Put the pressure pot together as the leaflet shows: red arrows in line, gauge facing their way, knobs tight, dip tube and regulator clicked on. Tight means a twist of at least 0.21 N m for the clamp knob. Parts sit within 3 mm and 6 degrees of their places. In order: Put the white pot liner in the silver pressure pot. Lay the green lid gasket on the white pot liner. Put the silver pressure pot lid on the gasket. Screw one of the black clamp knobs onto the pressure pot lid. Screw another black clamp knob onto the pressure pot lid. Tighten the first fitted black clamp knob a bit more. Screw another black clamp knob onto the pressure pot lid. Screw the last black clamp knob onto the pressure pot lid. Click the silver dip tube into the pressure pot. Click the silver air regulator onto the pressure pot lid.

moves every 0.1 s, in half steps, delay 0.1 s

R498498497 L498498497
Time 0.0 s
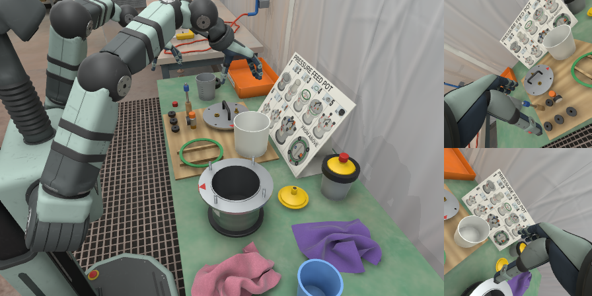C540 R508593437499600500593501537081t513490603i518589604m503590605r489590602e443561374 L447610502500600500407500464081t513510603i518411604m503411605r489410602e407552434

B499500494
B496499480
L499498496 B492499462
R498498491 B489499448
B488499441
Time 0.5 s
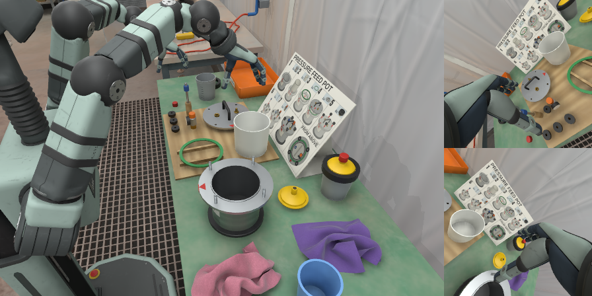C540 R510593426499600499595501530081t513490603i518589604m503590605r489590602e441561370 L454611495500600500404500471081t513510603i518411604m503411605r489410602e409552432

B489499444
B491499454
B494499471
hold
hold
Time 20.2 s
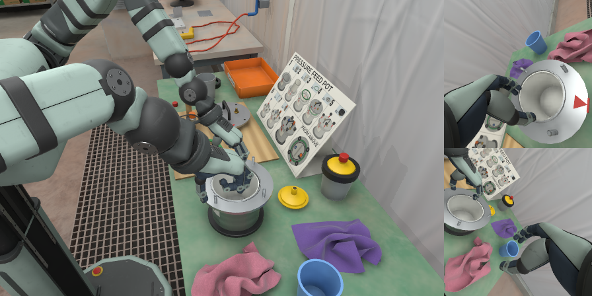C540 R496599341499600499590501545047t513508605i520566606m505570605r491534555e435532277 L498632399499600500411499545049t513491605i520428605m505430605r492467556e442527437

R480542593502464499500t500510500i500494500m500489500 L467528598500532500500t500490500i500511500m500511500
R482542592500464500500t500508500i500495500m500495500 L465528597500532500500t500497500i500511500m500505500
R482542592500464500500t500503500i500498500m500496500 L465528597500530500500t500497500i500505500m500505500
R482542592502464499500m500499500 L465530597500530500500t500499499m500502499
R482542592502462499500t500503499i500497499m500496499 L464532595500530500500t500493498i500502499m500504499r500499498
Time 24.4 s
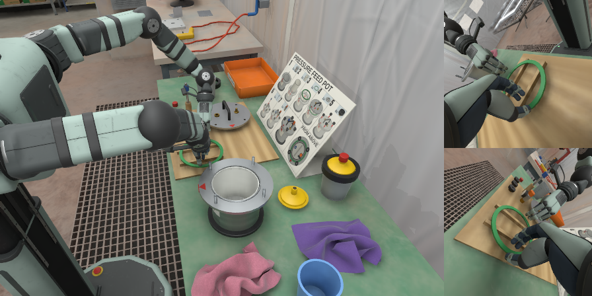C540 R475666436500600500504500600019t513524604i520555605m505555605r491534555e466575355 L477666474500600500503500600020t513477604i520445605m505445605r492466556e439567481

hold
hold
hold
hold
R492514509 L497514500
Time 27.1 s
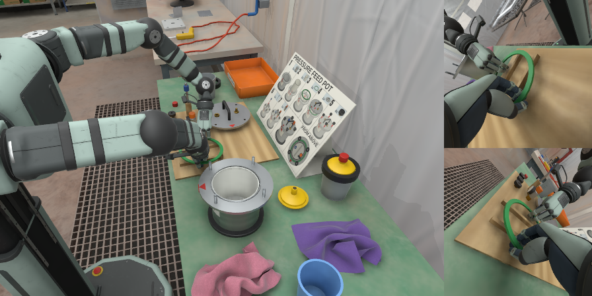C540 R474675439500600500503500600000t514536602i519546604m505545603r491534551e464582360 L476674474500600500503500600000t513467602i519455603m505455603r492466553e439575481

Ri500498500m500498500r500501498 Li500501500r500500498
R498490497r500501498 L498490497t500495498r500500498
R498466497t499494502i500503501m500504502r501500500 L498466497i500502500m500501500r500500498
R499438496i500502501m500504502r500499507 L498438494r500499498
R501414492t499493502r500499507 L502412489t500496499
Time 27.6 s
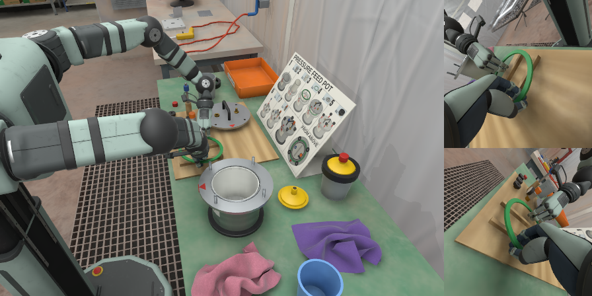C540 R474672439500600500503500600000t513536603i520546604m505544604r492535549e465580359 L476672475500600500503500600000t513465602i519455604m505456603r492466549e439572481

R504402482 L504400482
R508398471t500499500 L509398468i499503499m500501500r500499499
R514404459t500501500e511434452 L515404456
R522414443t500502500 L522414443t501496499
R528428428 L530428430r499499499
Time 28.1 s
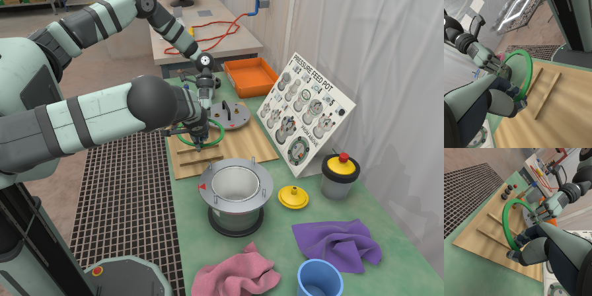C540 R476648433500600500503500600006t512529605i520547605m505547605r492534556e468560350 L479647469500600501503499600000t513465602i519456604m505456603r492465548e439549477

R533444417t500503500 L534444416
R535460411 L538458408
R539474405 L540472404
R539484403t500503499 L541482401
R539492403e496498422 L541490401499500498500i500502500
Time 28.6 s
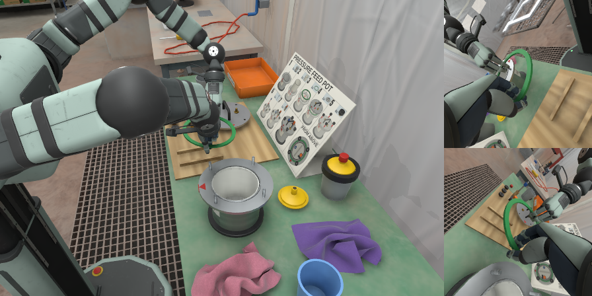C540 R485634412500600500503500600005t512530605i520547605m505547605r492534556e469548329 L488634447500600501503499600000t513465602i519456604m505457603r491464547e441539465

R541494401 L541492401
R542496400t501503499 L541494401t500496499
R539496403t501503499 L541496401t500497499
R537500404 L539498405t500498499i500501499
R534508416t500502499 L533504417t500499500i500501500m500500501r500500501
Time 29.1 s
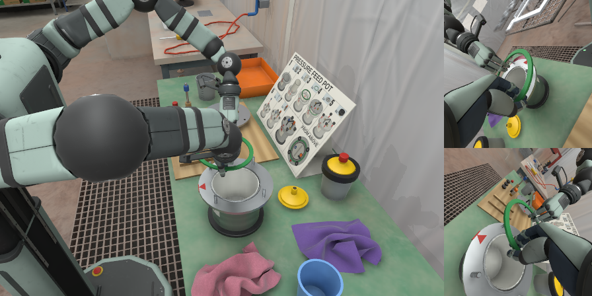C540 R496633385500600500503500600004t513531605i520547605m505547605r492534556e466547309 L499632421500600500503500600000t513465603i519456604m505457603r491464547e448542453

R522524446 L522520446i501500500m500499501
R509532476 L509530476r500501502
R502522493 L500522497t500499500
Lt500500501r501501502
Lt500501500i499500500r501501502
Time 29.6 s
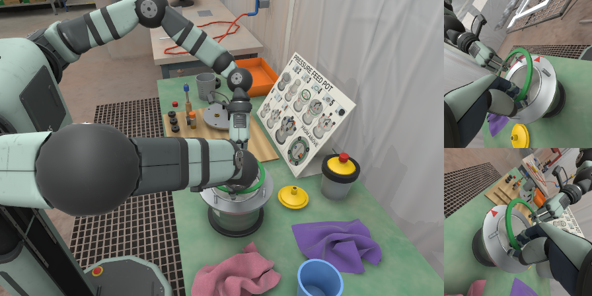C540 R502638372500600500503500600003t513532604i520547605m505547605r492534556e464550303 L505637408500600500503500600000t513466603i520456605m505456604r491465548e452549446

Rt499500500 Lt500501500r500501503
R497498500 L497498500
Rt500499501 Lr500500502
Li501497501m500497501r500500502
hold
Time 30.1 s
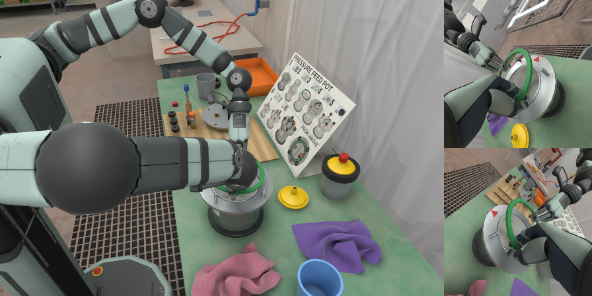C540 R502638372500600500503500600003t512532604i520547605m505547605r492534556e464550303 L504637408500600500503500600000t513468604i519456605m505456604r491466552e452549446

Lt500501501r500501503
hold
R497498502 L496498501
hold
hold
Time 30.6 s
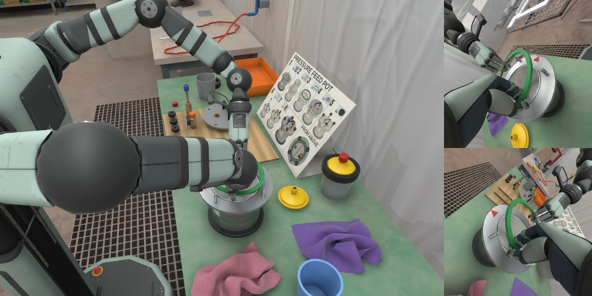C540 R502638373500600500503500600004t513531605i520547605m505547605r492534556e465550303 L504637408500600500503500600004t512469605i520453605m505453605r492467555e452549446

Rt500500499
hold
hold
Lt500499499
hold
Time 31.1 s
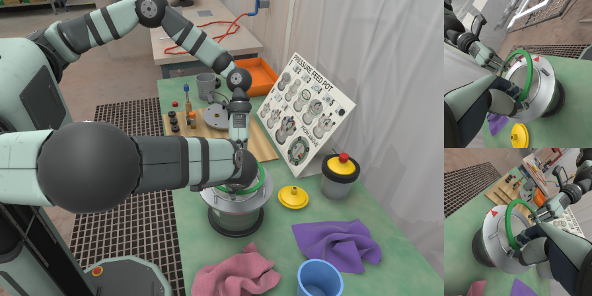C540 R502638373500600500503500600004t513531604i520547605m505547605r492534556e465550303 L504637408500600500503500600004t512469605i520453605m505453605r492467555e452549446

hold
Rt500501500
hold
hold
Lt500500501
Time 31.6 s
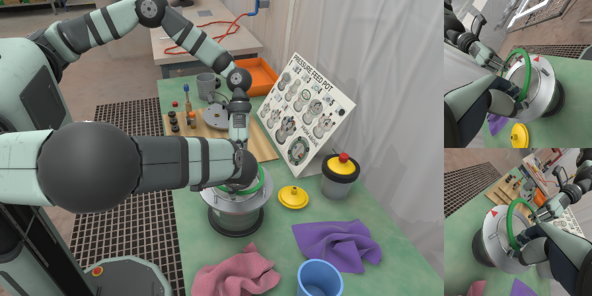C540 R502638373500600500503500600004t513531604i520547605m505547605r492534556e465550303 L504637408500600500503500600003t512469604i520453605m505453605r492467555e452549446

hold
R497500500500500490500 L497500500500500490500
R497504500499500478500 L497504500499500478500
R496506498497500470500 L496506498497500470500
R496506498497500467500t500500501 L496508498499500468500
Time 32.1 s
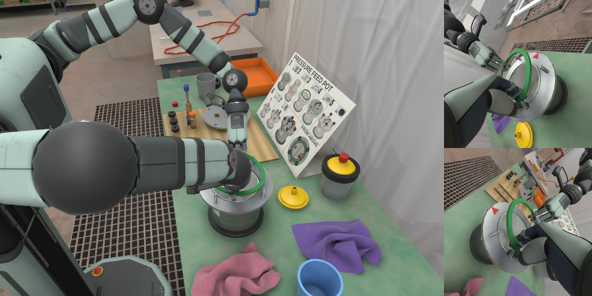C540 R502639373510599499503501600004t513531604i520547605m505547605r492534556e464549302 L505638408510599499503500600004t512470605i520453605m505453605r492467555e452546446

R499514498499500478500 L497516500500500477500t500499499
R500526500500500490500 L498526501500500490500
R500524500t500501500 L500524500
R500512500t500501499
L497500500
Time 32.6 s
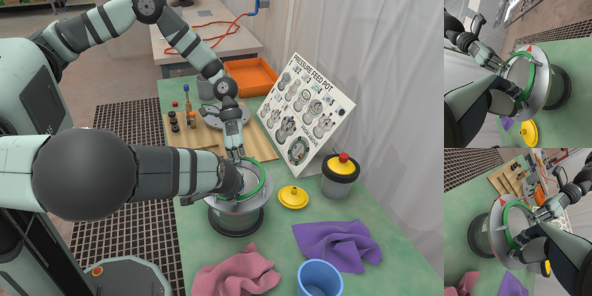C540 R503643372524597498503501600004t513530605i520547605m505547605r492534556e464550301 L506643408523597498503501600003t513469604i520453605m505453605r492467555e452546445

Li500499500
L496498501
hold
hold
R500498503 L500500500
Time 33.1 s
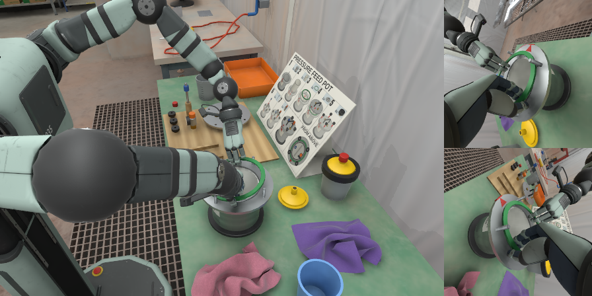C540 R503643372524597498503501600004t513531604i520547605m505547605r492534556e464550301 L505643408523597498503501600004t513469604i520452605m505453605r492467555e452546445

Rt500501500
hold
hold
hold
Rt500500499i500502500m500502500 Lt500502500i500498500m500498500
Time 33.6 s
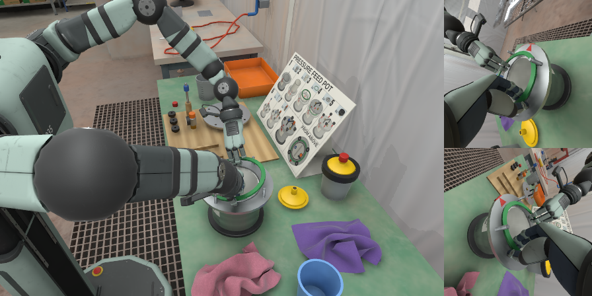C540 R503643372524597498503501600004t513531605i520547605m505547605r492534556e464550302 L506643408523597498503501600004t512469604i520452605m505453605r492467555e452546445

Rt500496499i500505500m500505500 Lt500506500i500494500m500494500
Rt500491499i500509500m500508500 Lt500510500i500489500m500491500
Rt500491500m500507500
Rt500494501 L497498502t500504500i500496500
Rt500498501m500502500
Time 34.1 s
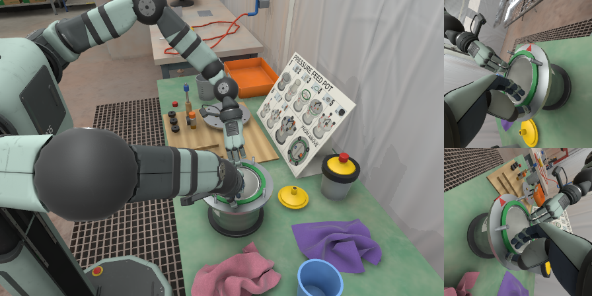C540 R503643373524597498503501600020t513523604i520555605m505555605r492534556e464550302 L505643408523597498503501600022t512478604i520443605m505444605r492467555e452546445

L498498501
hold
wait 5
R497492500 L497492500
R497484500 L497484500
R497478500 L496478501
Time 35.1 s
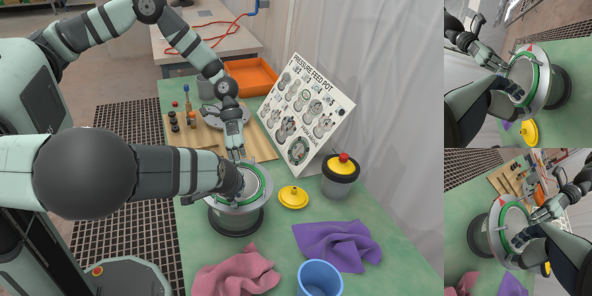C540 R503642372524597498503501600022t513522605i520556605m505556605r492534556e464550302 L506642408523597498503501600022t512478604i520443605m505444605r492467555e452546445

R496478501 L496476501
R498484501 L498482501
hold
R498498501
hold
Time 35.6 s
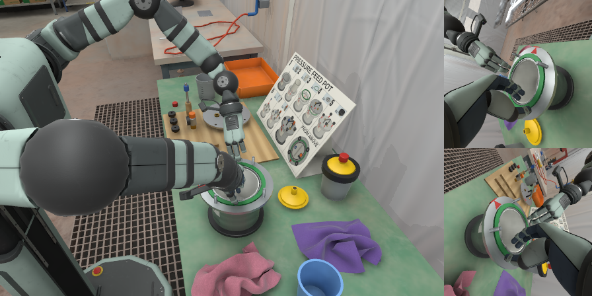C540 R503639372524597498503501600022t513522605i520556605m505556605r492534556e463548301 L506638408523597498503501600022t512478604i520443605m505444605r492467555e450543445

hold
R497498500
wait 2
Lt500501500i500498501
Lt500507501i500491502m500495501r500501504
Lt500519502i499479502m500484502r499498522
Lt500527500i498475500m499478502r498476543
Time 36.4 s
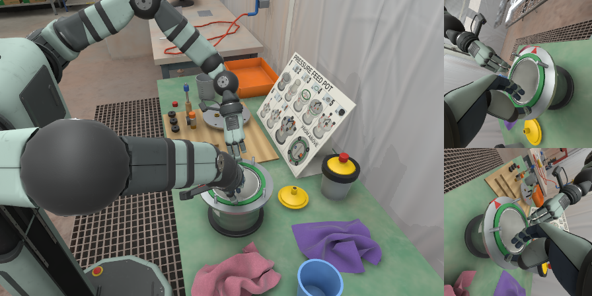C540 R503639372524597498503501600022t513522605i520556605m505556605r492534556e463547301 L506638408523597498503501600026t512480605i520440606m505443606r492467556e450543445

Lt500525498i498477497m498476500r498452542
Lm498480498r499451525
Lr500465506
Lr500483498
Lr500491498
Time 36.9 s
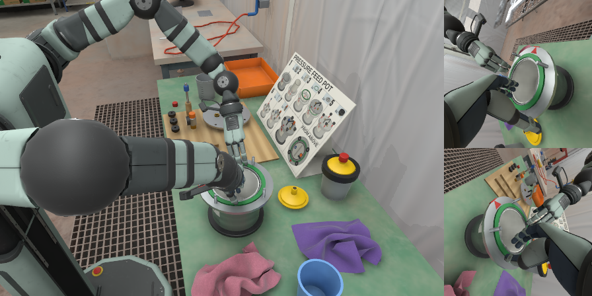C540 R503639372524597498503501600022t513522605i520556605m505556605r492534556e463547301 L506638408523597498503501600081t512509604i518411604m503412606r490419604e450543445

hold
hold
R498472501 L496472501t500495501i500505501m500502500r500502500
R499444498 L496446505500498500500t500491501i500509501m500505500r500506500
R495418486500500500500e473460478 L495446526497490500500t500489501i500511501m500508500r500509500
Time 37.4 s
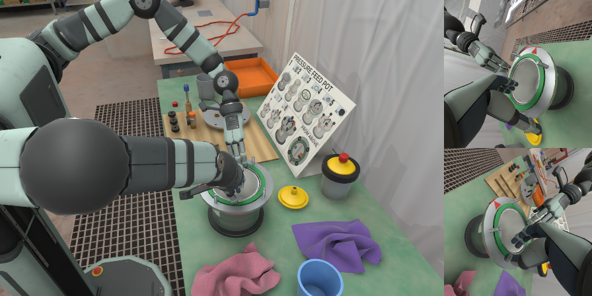C540 R503637372524597498503501600022t513522605i520556605m505556605r492534556e462546301 L506637408523597498503501600081t512509604i518412604m503410606r490410602e450541445

R493410470498502501500e465460467 L492464549497480502500t500488500i500511500m500510500r500510500
R496426458502514503500 L492486566497470502500t500489500i500511500m500511500r500511500
R497452450505526506500 L494504572497464502500t500489500i500511500m500511500r500511500
R496474442503532508500 L493514570495464504500t500493500i500511500m500511500r500511500
R498484438503534508500 L493514570495464504500t500494500i500505500m500511500r500511500
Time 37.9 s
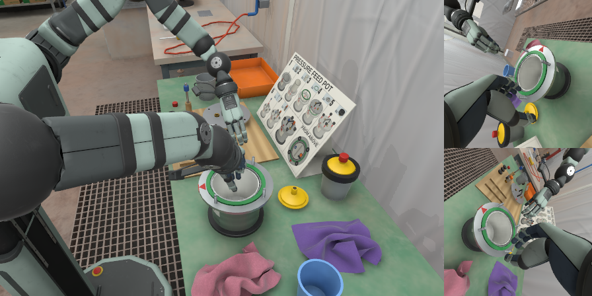C540 R502618364521598498513500599022t513522605i520556605m505556605r492534556e453537291 L505629421522598501482503598052t512492605i518430605m503425606r490426602e444534452

R496492435504534509500 L492512572495464504500t500496500i500504500m500505500r500505500
R494496436504534509500 L492510572497464502500t500497500i500502500m500505500r500504500
R494498436503534508500 L492512572497464502500t500501500i500501500m500501500r500502500
R496498435505536506500 L492512572495464504500t500496499i500503499m500503499
R496500435505536506500 L493512570495464504500t500499500i500501500m500502500
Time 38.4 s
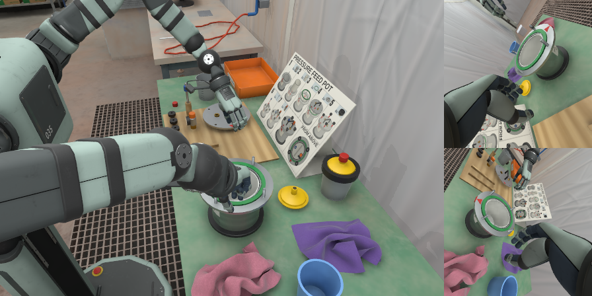C540 R502616347513599496544498590022t513522605i520556605m505556605r492534556e443539278 L504633440518598504451506587037t512486605i518437605m503435606r490436602e440534463

R496500435503534508500 L494512572495464504500m500501500
R496498435503534508500 L493514570498464504500t501495500i500503500m500502500
R496498435504534509500e466524465 L492514572498464504500t500499500i500499500m500501500
R494498436504534509500 L492512572495464504500i500499500
R495498441503532508500 L494510572495464504500
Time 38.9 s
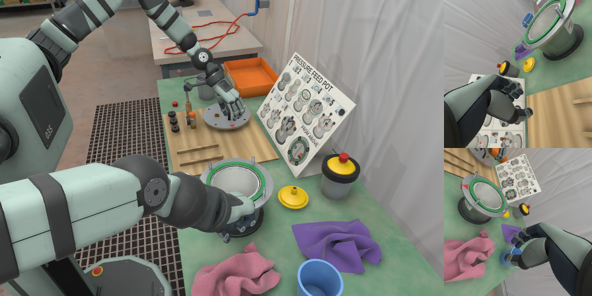C540 R501616329505600498570499571022t513522605i520556605m505556605r492534556e433544268 L503637459513599505424506565031t513482604i518439605m503438605r490437602e436536471

R496498452504526505500 L494512572497464502500
R499500466502520503500 L494512572497464502500t500501500
R498500481 L493514573495464504500
L493512573497462502500
L493512570497464502500
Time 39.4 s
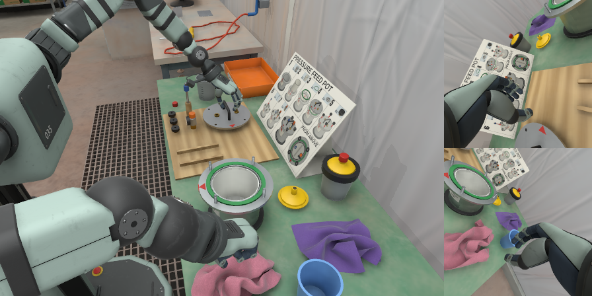C540 R500616318500600500584500555022t513522605i520556605m505556605r492534556e427549263 L502640479508600504407506536034t513484604i518437605m503438605r490437602e433540478

L493512573497464502500
L493512573495464504500e490522523
L493510570495464504500e492520519
L493510570497464502500e497522515
R497498500 L493514570498464504500e500526513
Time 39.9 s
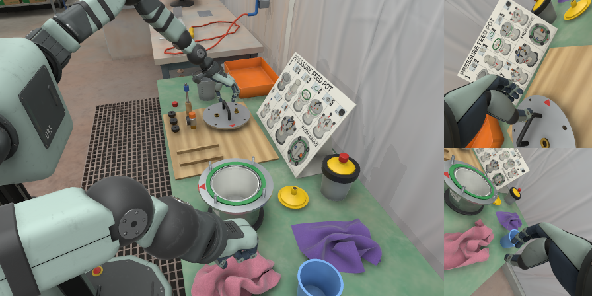C540 R500616318500600500584500555022t513522605i520556605m505556605r492534556e427549263 L501643498503600502400503503034t513484604i518437605m503438605r490437602e430544484

L494520568498466504500
L493528560497470502500
L495538536498482501500
L497544515
L497528502
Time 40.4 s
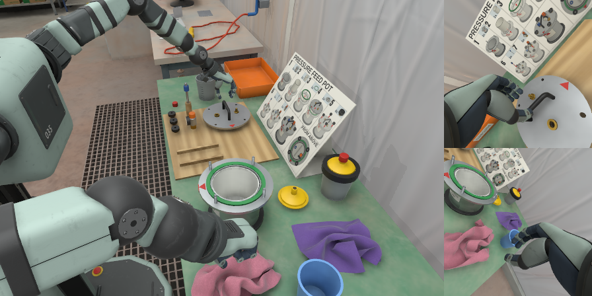C540 R500616318500600500584500555022t513522605i520556605m505556605r492534556e427549263 L500649514500600500403500476034t513484604i518437605m503438605r490437602e430553487

L497508500
hold
hold
hold
hold
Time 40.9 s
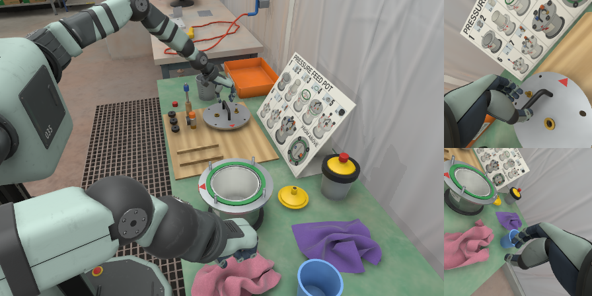C540 R500616318500600500584500555022t513522605i520556605m505556605r492534556e427549263 L500654514500600500403500476034t513484604i518437605m503438605r490437602e431556487

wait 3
R498500497 L498498497
hold
hold
R497498500
L498502501t500499500i500501500m500502500r500501500
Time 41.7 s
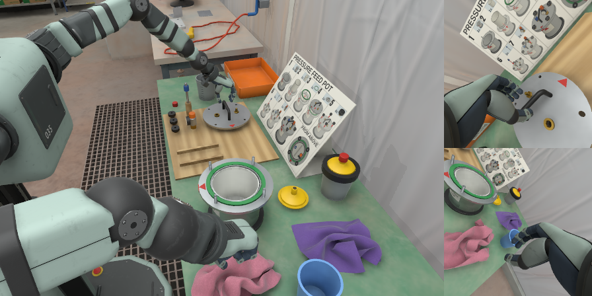C540 R500617317500600500584500555022t513522605i520556605m505556605r492534556e427549263 L500654514500600500403500476034t513484604i518437605m503438605r490437602e431556487

L503520500t500495500i500504500m500505500r500505500
L504538499
L504544499502498499500t500499500i499500500m500501500
L500540500t501491498i500505499m500503499
L497524500t500500501i500501500m500501500
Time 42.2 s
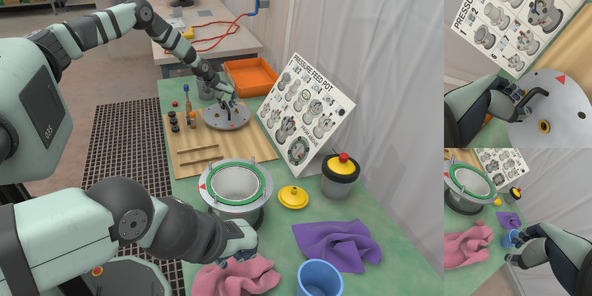C540 R500616318500600500584500555022t513522605i520556605m505556605r492534556e427549263 L501662514500600500403500475027t513480604i518440605m503442605r490441602e433562486

Lt500497500i500502500m500502500
Lt501490497i500505499m500503499
Lt500501500i500500501m500499500
Lt500501500m500501500r500501500
Lt499501502i500501501m500503501r500505500
